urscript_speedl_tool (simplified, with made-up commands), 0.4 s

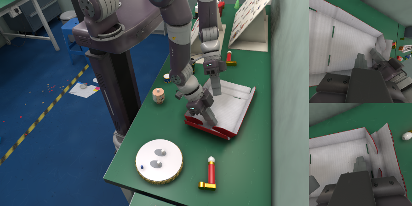R 145 641 516, 48 83 -30, -53 0 -85, 0. L 178 595 621, 9 77 -63, -45 -54 -72, 0. Base. Camera 661, -8 71 70, 99 11 0

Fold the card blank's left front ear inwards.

right: speedl(in_tool([0.000, 0.000, 0.000, 0.00, 0.00, 0.00]), a=5)
right: rq_move(254)
left: speedl(in_tool([-0.038, -0.066, -0.096, 0.40, 0.41, 0.24]), a=5)
left: rq_move(255)
set_base([0.000, 0.000, 0.000])
